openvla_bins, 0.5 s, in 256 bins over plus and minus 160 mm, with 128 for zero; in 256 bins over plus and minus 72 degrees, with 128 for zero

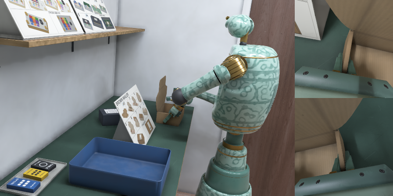R 176 90 2107, -63 69 35, 26 -24 94, 10. L 119 148 1894, -61 72 34, 25 -23 94, 10. Base. Camera 1499, 8 -96 -27

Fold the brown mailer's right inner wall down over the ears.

128 128 131 131 129 128 30 128 128 128 128 128 128 21 128 128 128
